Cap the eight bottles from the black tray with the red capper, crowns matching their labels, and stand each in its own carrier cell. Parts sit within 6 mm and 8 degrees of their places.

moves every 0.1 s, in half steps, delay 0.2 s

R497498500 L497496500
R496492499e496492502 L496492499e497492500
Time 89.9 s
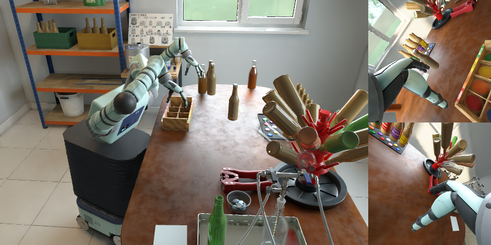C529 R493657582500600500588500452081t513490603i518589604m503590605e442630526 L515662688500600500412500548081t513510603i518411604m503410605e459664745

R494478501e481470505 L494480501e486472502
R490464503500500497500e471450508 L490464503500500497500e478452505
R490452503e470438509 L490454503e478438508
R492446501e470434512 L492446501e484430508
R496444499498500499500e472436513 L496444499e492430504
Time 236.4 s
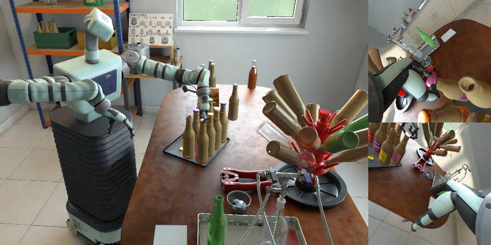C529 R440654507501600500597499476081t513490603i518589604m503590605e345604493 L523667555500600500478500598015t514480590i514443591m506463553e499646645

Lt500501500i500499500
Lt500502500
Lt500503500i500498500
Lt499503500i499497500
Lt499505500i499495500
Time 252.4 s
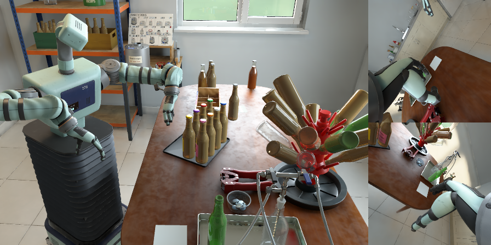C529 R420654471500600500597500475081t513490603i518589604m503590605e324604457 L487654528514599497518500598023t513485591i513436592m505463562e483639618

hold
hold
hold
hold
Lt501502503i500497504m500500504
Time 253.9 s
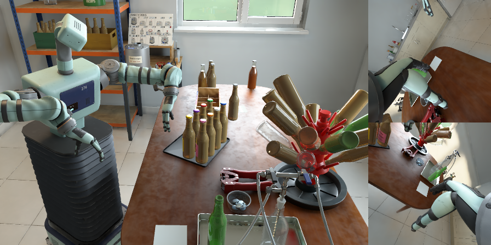C529 R419654470501600500597499475081t513490603i518589604m503590605e324604457 L487654527514599498518500598081t512510603i520411604m506411606e483639617

L524490547499494502500t500495501i500505501m500505500
L536484567499490504500t500494501i500506500m500506500
L545480582501488506500t500494500i500508499m500511500
L547476588499488504500t500495500i500507499m500506500
L551480591500488503500t500491500i500509499m500508500
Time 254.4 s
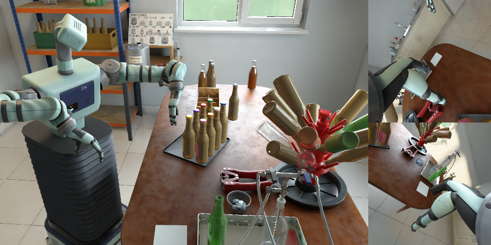C529 R419654470501600500597499475081t513490603i518589604m503590605e324604457 L494652538512599498512500599072t513503605i520420606m505417605e483638626

L551484591502488504500t500490500i500505500
L551488591501488506500t500496500i500505500m500505500
L551492591499488504500t500496500i500503500m500505500
L551498591502488504500t500499500i500501500m500501500
L551502591502486504500t500494500i500503500m500502500
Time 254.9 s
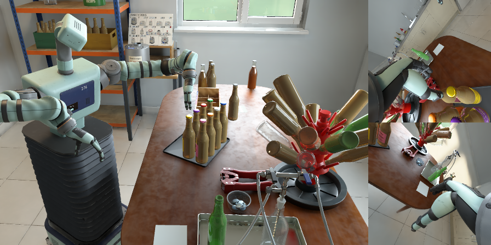C529 R419654470501600500597499475081t513490603i518589604m503590605e324604457 L508648563508600499501501600052t513493605i520430605m505428605e479634646

L550508588500486503500t500498500i500501500m500502500
L550512588500488503500t500498500i500502500e482506532
L549518590502488504500t500501500i500499500
L547522588501488506500
L547522583502488504500i500499500
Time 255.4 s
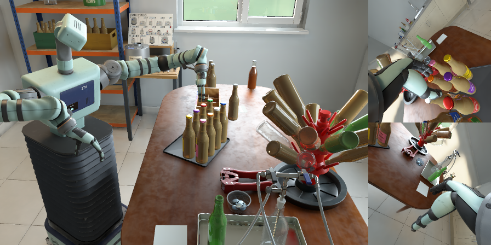C529 R419654470501600500597499475081t513490603i518589604m503590605e324604457 L523651588504600499489501599046t513489605i520432605m505431605e474633659

L543520577500488503500
L533514562500490503500
L522508543502494501500
L510502523
hold
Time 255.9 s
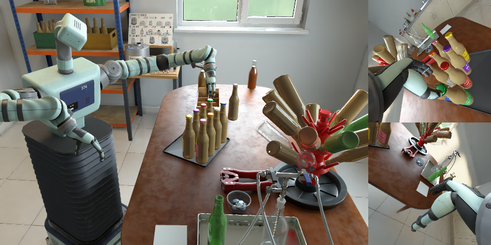C529 R419654470501600500597500475081t513490603i518589604m503590605e324603457 L534657608500600499479501598047t513490605i520431605m505431605e471633664

L497496500
hold
hold
hold
hold
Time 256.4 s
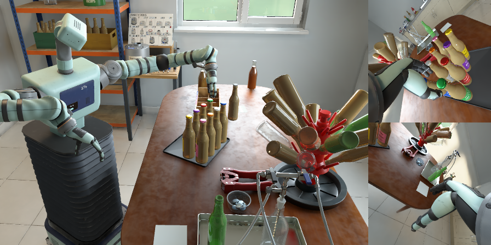C529 R419654470501600500597500475081t513490603i518589604m503590605e324603457 L536657610500600500478500598047t513490605i520431605m505431605e470633664

L497496498
hold
L496496499
hold
hold
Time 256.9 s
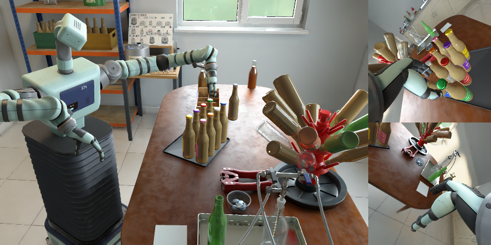C529 R419654470501600500597500475081t513490603i518589604m503590605e324603457 L535657610500600500478500598047t513490605i520431605m505431605e471633664

hold
hold
hold
L496512499
L493530499
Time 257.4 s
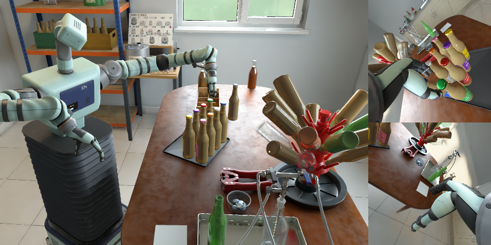C529 R419654470501600500597500475081t513490603i518589604m503590605e324603457 L535657610500600500478500598047t513490605i520431605m505431605e471633664

L494542501
L496548499t500497500i500503500m500503500
L496546499t500495500i500505500m500505500
L497536500i500505500m500505500
L497518500t500495500i500505500m500505500
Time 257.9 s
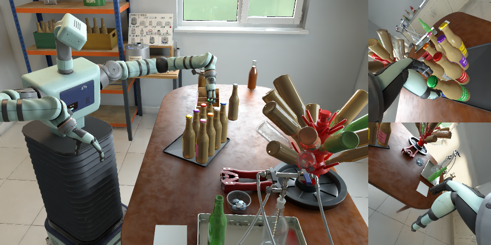C529 R419654470501600500597500475081t513490603i518589604m503590605e324603457 L535668609500600500478500598044t513489605i520433605m505433605e469637666

Lt500496500i500505500m500505500
Lt500496500i500505500m500505500
Lt500495500i500505500m500505500
Lt500495500i500505500m500505500
Lt500495500i500505500m500505500
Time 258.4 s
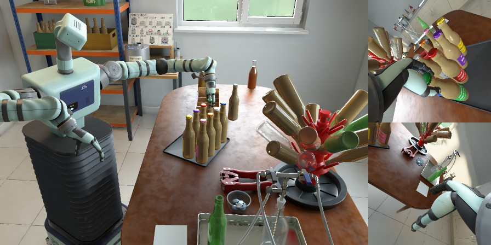C529 R419654470501600500597500475081t513490603i518589604m503590605e324603457 L535672609500600500478500598030t513483605i520441605m505441605e469640666

Lt499495500i500505500m500503500
Lt500496499i500502499m500502499
Lt501488496i499505498m500505497
Lt502480493i499509497m500509496
L497494500t502479493i498511497m500511496
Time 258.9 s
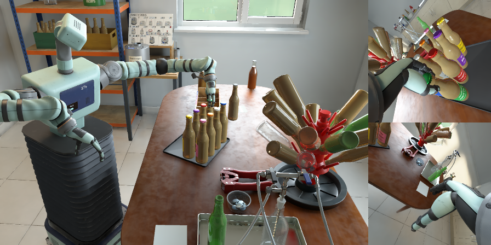C529 R419654470501600500597500475081t513490603i518589604m503590605e324603457 L535671609500600500478500598022t513478605i520445605m505444605e469640666

L497486500
L496478502
L496462505500498500500
L494454508500496500500
L492462514500494500500
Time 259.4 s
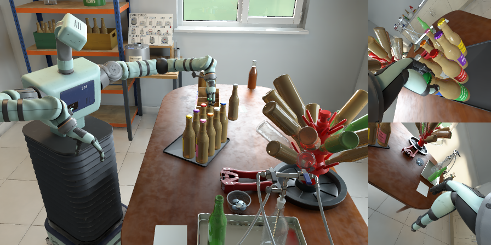C529 R420654470500600500597500475081t513490603i518589604m503590605e324603457 L535669610500600500478500598020t513477604i520445605m505445605e469639666

L490478523500492500500
L488488534500490500500
L487490546500486500500
L483484560500482500500
L480476571500478500500
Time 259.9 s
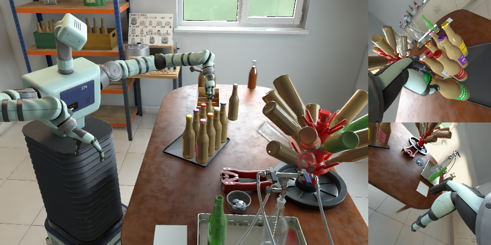C529 R419654470500600500597500475081t513490603i518589604m503590605e324603457 L533664616500600500470500596020t513477604i520445605m505445605e466634671

L475468577500476500500e449444542
L474462579500474500500e452472538
L473454583502472501500e456508537
L473448593502470501500e456526537
L473448599502470501500e461526530
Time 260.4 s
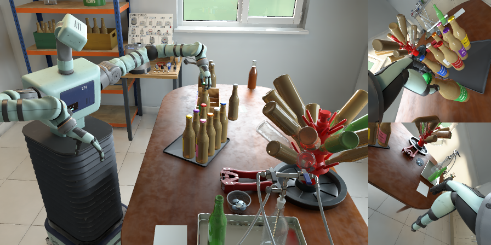C529 R419654470501600500597499475081t513490603i518589604m503590605e324604457 L529657636500600499450501587020t513477604i520445605m505445605e453624683

L474456601502468501500e465522526
L472474600502468501500e463524524
L473488599502468501500e461522523
L474494597502468501500
L473496596502468501500
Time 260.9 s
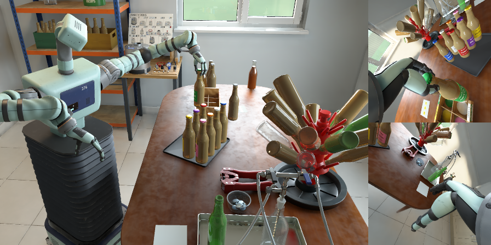C529 R419654471500600500597500475081t513490603i518589604m503590605e324604457 L523648663500600499427501568020t513477604i520445605m505445605e442632692

L472498597502468501500
L473500599502470501500
L476508595502470501500
L475520593502470501500
L474520584500472500500
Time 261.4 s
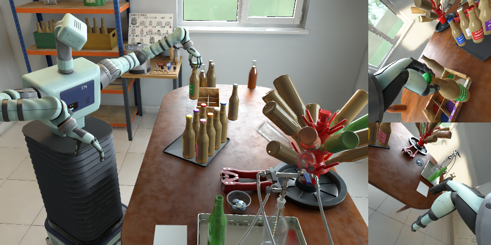C529 R419654471500600500597500475081t513490603i518589604m503590605e324604457 L517649690500600500411500545020t513477604i520445605m505445605e433637697

L476514575500476500500
L480506564502478501500
L485502552502482501500
L486510540502486501500
L489522527500490500500
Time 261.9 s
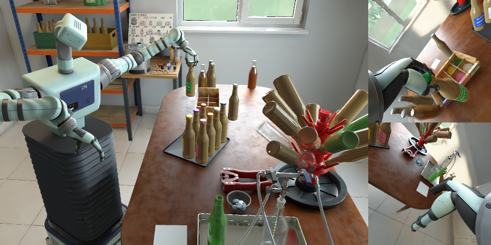C529 R419654471500600500597500475081t513490603i518589604m503590605e324604457 L512653711500600500403500523020t513477604i520445605m505445605e427640699

L492538517500494500500
L494552511
L495552503
L496544499
L496528499
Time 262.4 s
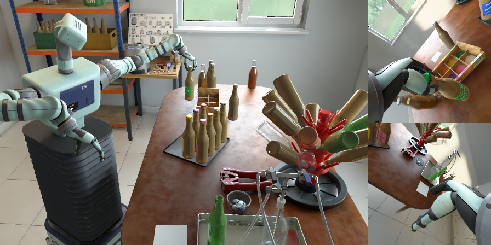C529 R419654471500600500597500475081t513490603i518589604m503590605e324604457 L511665717499600500401500516020t513477604i520445605m505445605e425645699

L497518498t501483495i499508497m499509496
L497506498501498498500t500494499i500503499m500503499
Lt500501500i500499500m500499500
L496492499t500501500i500499500
L493492499t500501500i500498500m500498500
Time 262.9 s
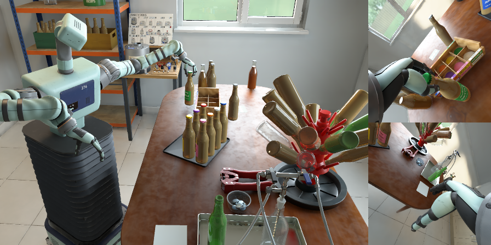C529 R419654470500600500597500475081t513490603i518589604m503590605e324604457 L511672717500600500401500516021t513478605i520445605m505445605e424651698

Lt500502500i500498500m500497500
Lt500505500i499494500m500495500
Lt500510499i500490500m500490500
Lt500510500i500490500m500490500
L498492499t500506500
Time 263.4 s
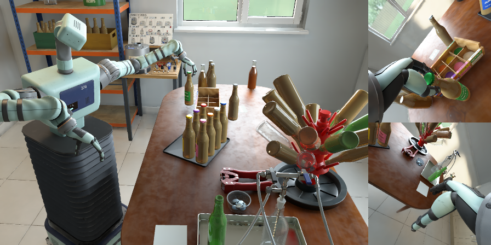C529 R419654470500600500597500475081t513490603i518589604m503590605e325603457 L510672717500600500401500516031t513483605i520440605m505440606e423651698

L497482500
L496468499
L496450499
L497432500
L498414499
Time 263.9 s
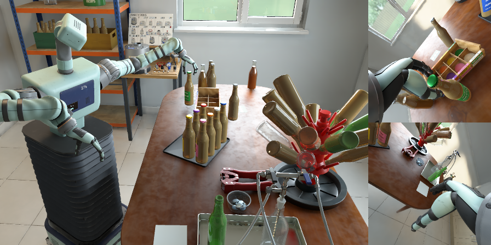C529 R419654470500600500597500475081t513490603i518589604m503590605e325604457 L510667717500600500401500516047t513490605i520432605m505431606e423649699

L497406498
L497408498
L498416499
L497436500
L497456500500500500500
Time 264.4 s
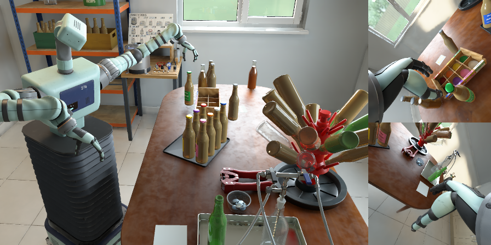C529 R419654470500600500597500475081t513490603i518589604m503590605e325604457 L510644717500600500401500516047t513490605i520432605m505431606e427635699

L497476500
L497490500
hold
hold
R498502499e502514497 L497500498e505508497
R498518499e506540489 L500514497e509522495
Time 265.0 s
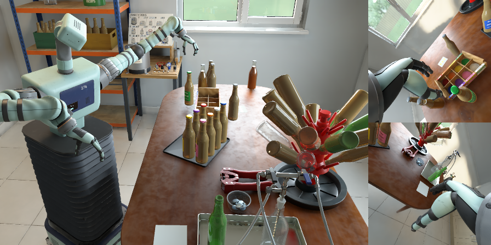C529 R419654470500600500597500475081t513490603i518589604m503590605e325604457 L510637717500600500401500516047t513490605i520432605m505431606e430629698

R500536497502500501500e507566485 L501532498502500501500e511538493
R500548497e508574483 L500544497e509548492
R498552499e507578485 L498548499e509554492
R497542500e504574485 L497542500e508550493
R494528501e503562490 L493530502e505540494
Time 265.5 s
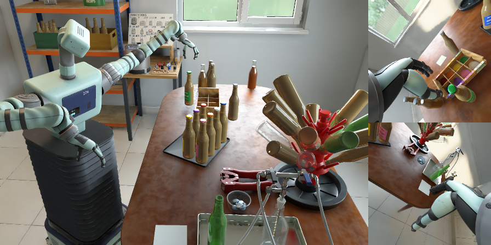C529 R420662470500600501597501475081t513490603i518589604m503590605e326616454 L511644716499600501401499516047t513490605i520432605m505431606e432637697

R493512502e501546493 L490514503498500499500e504524495
R493498502498500499500e501526496 L492500501e502508497
Re501508498 Le500498500
hold
hold
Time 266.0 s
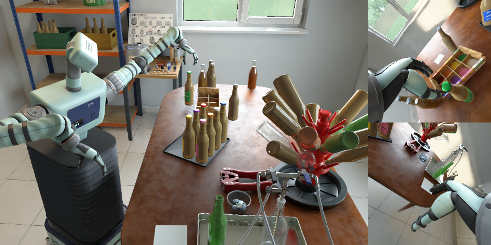C529 R419669470500600500597500475081t513490603i518589604m503590605e326630451 L510652717500600500401500516047t513490605i520432605m505431606e433646695

hold
Le507506498
Le521520493
L497496500e533532488
Le539536483
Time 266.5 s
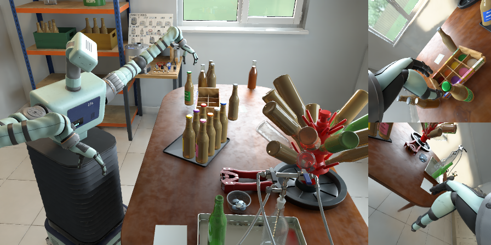C529 R419669470500600500597500475081t513490603i518589604m503590605e326630451 L510652717500600500401500516047t513490605i520432605m505431606e433646695

Le539528483
R497498500 Le540524481
Le543522478
Re502508497 Le541516477
Le541514474
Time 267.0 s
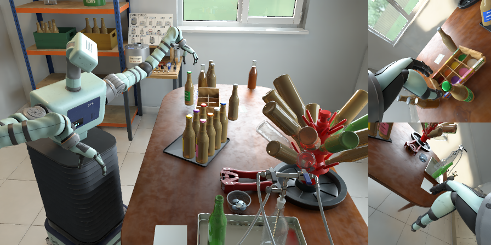C529 R419669470500600500597500475081t513490603i518589604m503590605e326630451 L510652717500600500401500516047t513490605i520432605m505431606e443654691

hold
hold
hold
hold
L501496483500504500500
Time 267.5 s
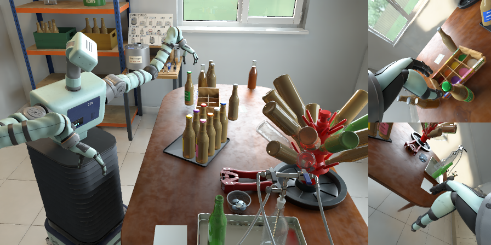C529 R419669471500600500597500475081t513490603i518589604m503590605e326631451 L510652717500600500401500516047t513490605i520432605m505431606e450657686

L503496461500508500500
L507492437500514500500
L510488416498520499500
L511486402498522499500
L513484393498524499500
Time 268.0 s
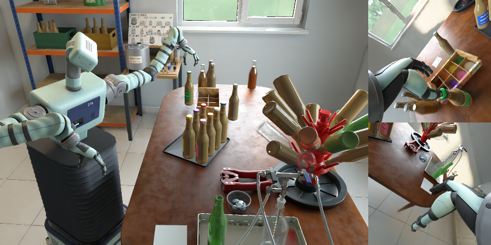C529 R419669471500600500597500475081t513490603i518589604m503590605e326631451 L511651709500600501402499522047t513490605i520432605m505431606e449659687

L513484393497524500500
L513484393497524500500
L514486392498524499500
L513488390498524499500
L513490390497524500500e525488484
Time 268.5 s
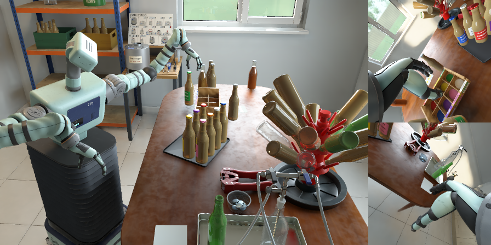C529 R419669470500600500597500475081t513490603i518589604m503590605e326631451 L515648681500600501409499542047t513490605i520432605m505431606e449659687

L514492392497524500500e532486479
L514494392497526500500e530488478
L513496393497524498500
L514500392497524498500
L514502392498524499500
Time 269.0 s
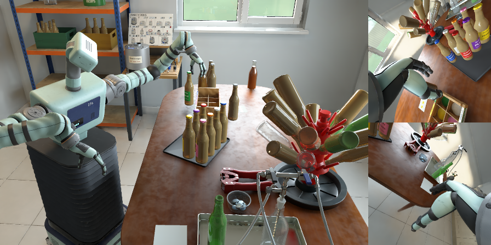C529 R419669470500600500597500475081t513490603i518589604m503590605e326631451 L520647651499600501421499561047t513490605i520432605m505431606e455655683

L513504393498524499500
L513506393497524500500
L513508396497524500500
L512508400497522498500e523450467
L512510407497520498500e544492453
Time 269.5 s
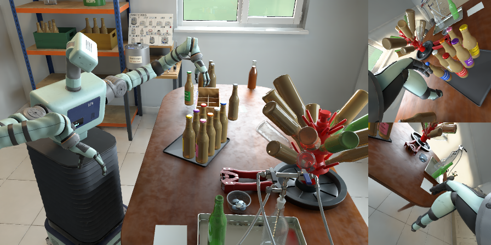C529 R419669470500600500597500475081t513490603i518589604m503590605e326631451 L524649621499600501437498577047t513490605i520431605m505431606e462644676

L513512409497520498500
L515514400497524498500
L516516396497524498500
L513514396498522499500
L511512402498522499500
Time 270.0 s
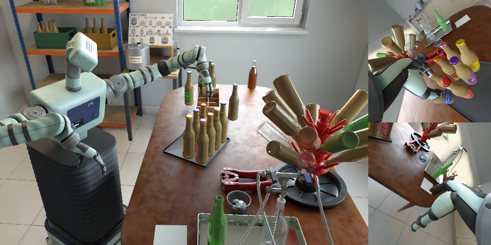C529 R419669470500600500597500475081t513490603i518589604m503590605e326631451 L528653595499600500454499589047t513490605i520431605m505431606e475643662

L508508419498518499500
L506504444498512499500
L504500470
L500498490500502497500
L497496500
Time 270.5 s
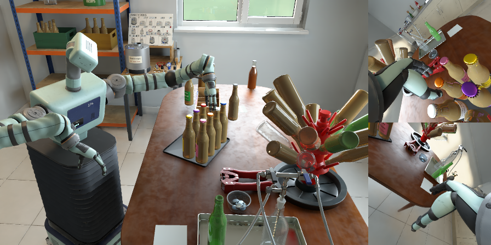C529 R419669470500600500597500475081t513490603i518589604m503590605e326631451 L531657571499600500471500596047t513490605i520431605m505431606e485649641

hold
hold
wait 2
L500498503
hold
hold
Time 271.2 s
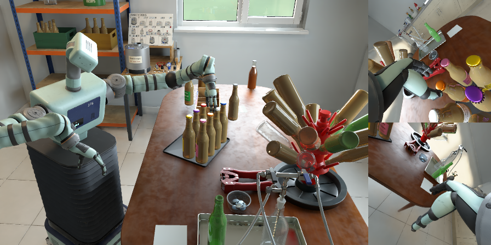C529 R419669470500600500597500475081t513490603i518589604m503590605e326631451 L532657569500600500472500596047t513490605i520431605m505431606e486649640

hold
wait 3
L498512503
L498528503
L498542503
L498550503t500496500i500503500m500503500
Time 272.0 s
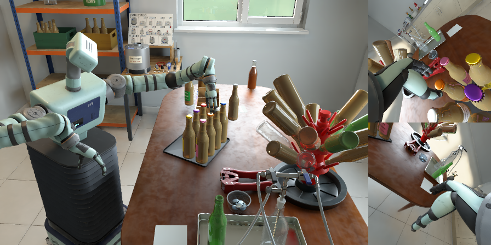C529 R419669470500600500597500475081t513490603i518589604m503590605e326631451 L532659570500600500472500596047t513490605i520431605m505431606e486650640

L499546502t500494500i500505500m500505500
L497534500i500505500m500505500
L497518500t500495500i500505500m500506500
Lt500496500i500505500m500506500
Lt499496500i500505500m500506500
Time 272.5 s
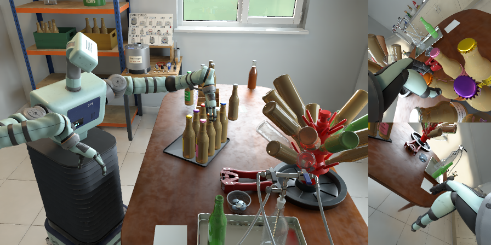C529 R419669470500600500597500475081t513490603i518589604m503590605e326631451 L532671570500600500472500596037t513485605i520436605m505436606e484657643

Lt499496500i500505500m500506500
Lt500496500i500505500m500506500
Lt500495500i500505500m500504500
Lt500495500i500505500m500500499
Lt500496499i500502499m500503498
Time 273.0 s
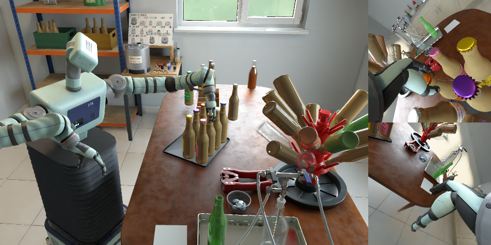C529 R419669470500600500597500475081t513490603i518589604m503590605e326631451 L532671570500600500472500596024t513480605i520444606m505444606e484657643

Lt501488497i499506498m500508497
Lt501484495i499508497m500510497
L499494502
L499476502i499508498
L496458502
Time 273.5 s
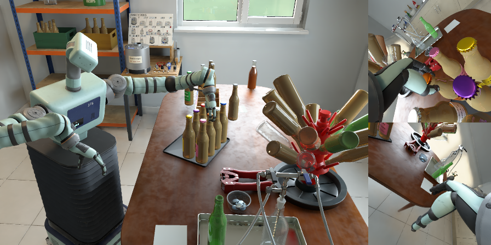C529 R419669470500600500597500475081t513490603i518589604m503590605e326631451 L532671570500600500472500596020t513478604i520446605m506445605e484657643

L496444502t502483495i498508498m499511496
L496436502t502481494i498509497
L496420499t502478493i498510497m499512495
L497406500
L497396500
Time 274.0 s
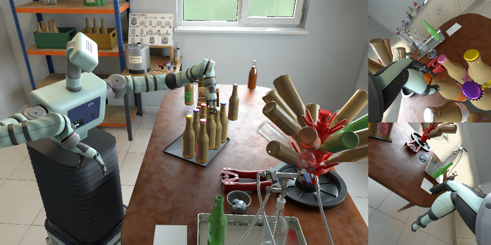C529 R419669470500600500597500475081t513490603i518589604m503590605e326631451 L532660570500600500472500596020t513478605i520446605m505445606e485652642

L496392499
L494390501
L496392502
L496396502
L496400499
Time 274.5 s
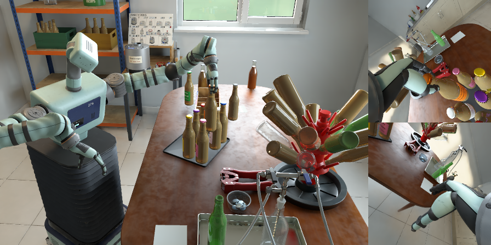C529 R419669470500600500597500475081t513490603i518589604m503590605e326631451 L532632570500600500472500596020t513478605i519446605m505445606e486636633

L496408499
L496422499
L494442501
L494460501
L496478502
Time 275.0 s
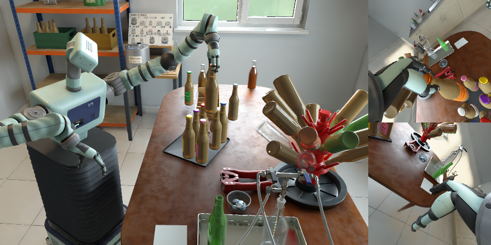C529 R419669470500600500597500475081t513490603i518589604m503590605e326631451 L532609570500600500472500596020t513478605i519446605m505445606e482617619

L496492502500500500500
hold
hold
L493494502
Lt500479492
